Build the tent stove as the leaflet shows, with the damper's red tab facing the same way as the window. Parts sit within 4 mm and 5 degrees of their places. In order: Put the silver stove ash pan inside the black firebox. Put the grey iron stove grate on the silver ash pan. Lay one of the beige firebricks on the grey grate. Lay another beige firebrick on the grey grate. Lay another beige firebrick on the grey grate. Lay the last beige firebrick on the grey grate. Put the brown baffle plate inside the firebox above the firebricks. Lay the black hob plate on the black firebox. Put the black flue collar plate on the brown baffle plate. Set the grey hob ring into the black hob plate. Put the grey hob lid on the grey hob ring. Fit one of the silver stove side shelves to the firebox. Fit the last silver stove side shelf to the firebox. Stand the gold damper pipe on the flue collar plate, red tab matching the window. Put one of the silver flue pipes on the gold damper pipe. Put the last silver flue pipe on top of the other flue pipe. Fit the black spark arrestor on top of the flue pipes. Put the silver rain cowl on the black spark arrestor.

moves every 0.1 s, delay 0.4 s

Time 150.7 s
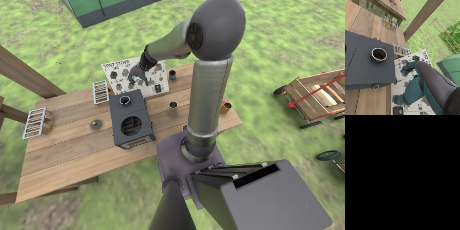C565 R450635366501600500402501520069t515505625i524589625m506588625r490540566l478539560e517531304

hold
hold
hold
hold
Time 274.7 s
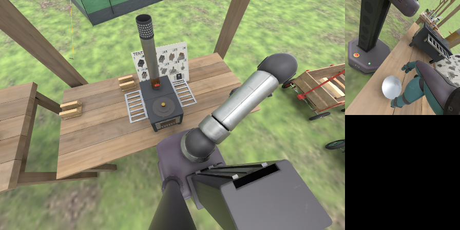C564 R606675360500600500406500466090t515494624i524599625m506599625r490540566l479540559e583569324

R499511499
hold
hold
hold
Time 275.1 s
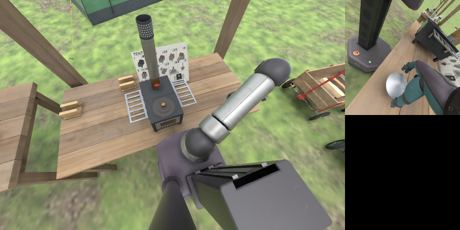C565 R606686359500600500406500466090t515494624i524599625m506599625r490540566l479540559e585575326

hold
Rt500505500i500494500m500495500
hold
Ri500495500
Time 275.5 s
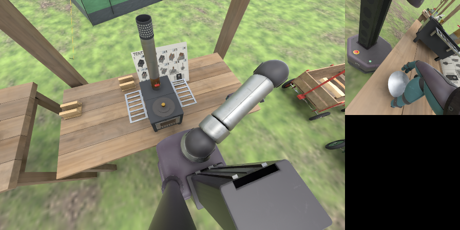C565 R606689359500600500406500466090t515494624i524599625m506599625r490540566l479540559e586577327

Rt500504500i500495500m500495500
Rt500505500i500495500m500495500
Ri500495500m500495500
Rt500499500i500501500m500499500
Rt500506501i500497501m500498500
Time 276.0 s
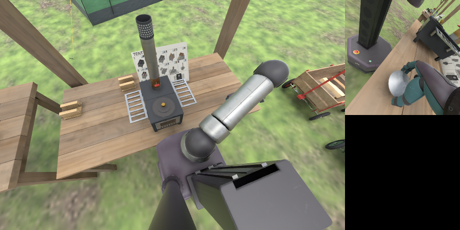C565 R606689359500600500406500466080t515499624i524593625m506594625r490540566l479540559e586577327

Rt500512501i500495501m500496500r500500497l500500498
Rt501518500i499492500m500494499
R499491500t501516500i499492500m500493499r500500497l501500497
R498478500r500500497
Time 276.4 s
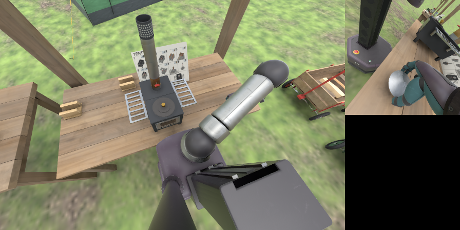C565 R606689359500600500406500466076t515500624i524591625m506591625r490540566l479540559e586577327

R491461500501501500500t501514500i499488500m500494500l501501498
R479448501500502500500t501514500i499487500m500496500r500500497l500500498
R468441503500504500500r500500497l500500498
R459439504500504500500
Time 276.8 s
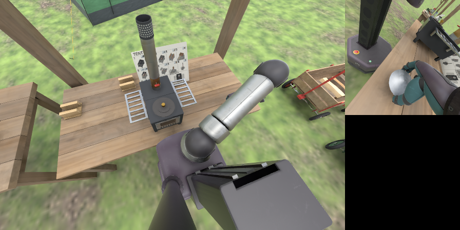C565 R606688360500600500406500466068t515505625i524590625m506586625r490540563l479540557e586577327

R455439504500505500500t501515499r500501497l500501498e463451485
R452440505500505500500
R452440504500506500500
R452441505500505501500r500501498l500501498
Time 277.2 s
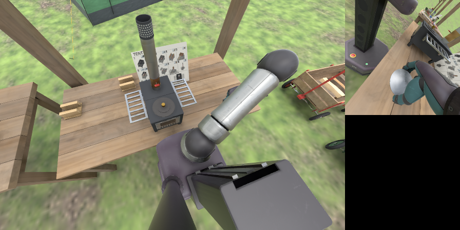C565 R599672360500600500405500468066t515505625i524588625m506584625r490540560l479540554e581566323

R452440504500505501500
R452440504500505501500
R453440504500506500500r500502499
R452441505500505500500
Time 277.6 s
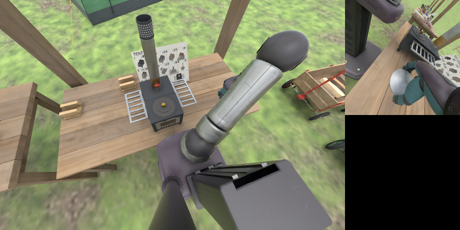C565 R585652362501600500403501474066t515505624i524588625m506584625r490541557l478541553e569550318

R453441505500505500500
R452441505500505501500
R453441504500506501500
R452441504500506501500
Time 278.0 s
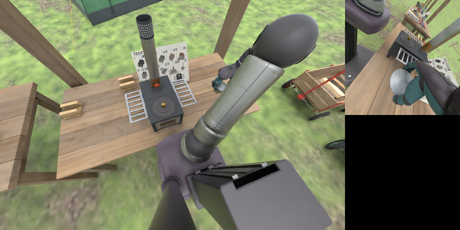C564 R569633363501600500402501480066t515505624i524588625m506584625r490542556l478542551e557539309

R453441504500505500500
R453440504500505500500
R453440505500505500500
R453440505500505501500
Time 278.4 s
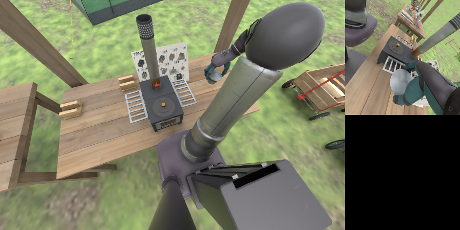C564 R554614365500600500401500486066t515505624i524588625m506584625r490543556l478542551e546531300

R453441504500505501500
R453441504500505501500
R453441504500505500500
R453441505500505500500
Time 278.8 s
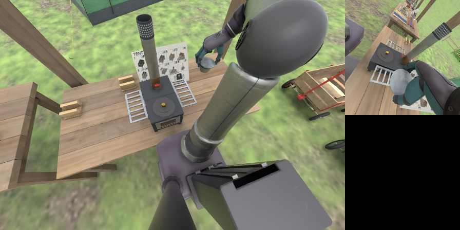C564 R539595367501600500400501491066t515505624i524588625m506584625r490543556l478542551e538528292

R453441504500506500500
R453441505500506501500
R453441504500505501500
R453441504500505501500
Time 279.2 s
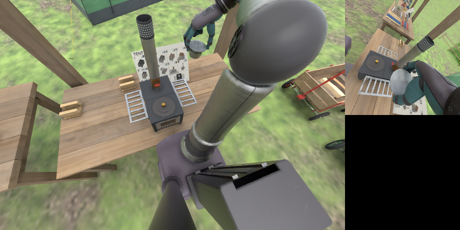C564 R522574369501600500400501498066t515505624i524588625m506584625r490543556l478542551e533526287

R451444505500506501500
R447448505500506500500
R441457506500507500500
R435469507500507500500
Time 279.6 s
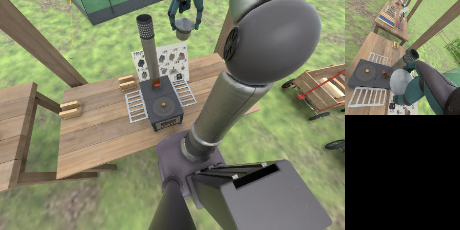C564 R508557370500600500400500503066t515505624i524588625m506584625r490543556l478542551e532526287

R435480507500508501500
R442489505500507501500
R457494503
R475497501501503501500
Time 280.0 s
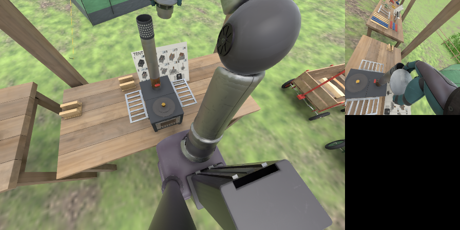C564 R491541372501600500400501510066t515505624i524588625m506584625r490543556l478542551e531527294

hold
hold
hold
Rt503515500m500498500
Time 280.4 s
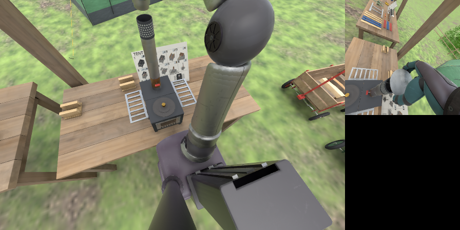C564 R473538374501600499401501517066t515505624i524588625m506584625r490543556l478542551e527529300

hold
hold
R503499499
hold
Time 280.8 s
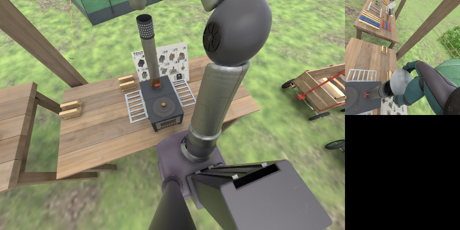C564 R471537374500600500402500518066t515505624i524588625m506584625r490543556l478542551e526529301

R503499499
Rt500515499
hold
hold
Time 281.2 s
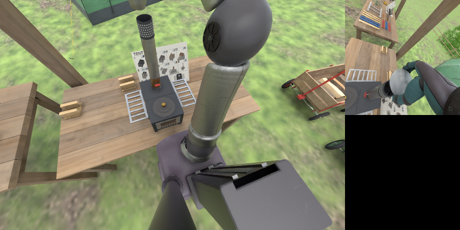C564 R471537374500600500402500518066t516505624i524588625m506584625r490543556l478542551e526529300

R502503499499500497500
R503507498499500495500
R503511498498500492500
R503512498498500492500
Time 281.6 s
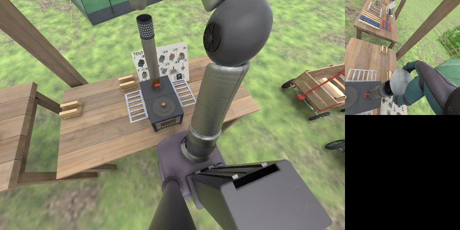C564 R472537374500600500402500518066t515505624i524588625m506584625r490543556l478542551e526529300

R503512498498500491500
R503511499498500492500
hold
R502504499499500497500
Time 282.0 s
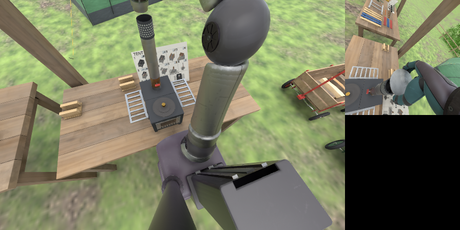C564 R472540373507600498402507518066t515505624i524588625m506584625r490543556l478542551e525529301

hold
hold
hold
R501503499
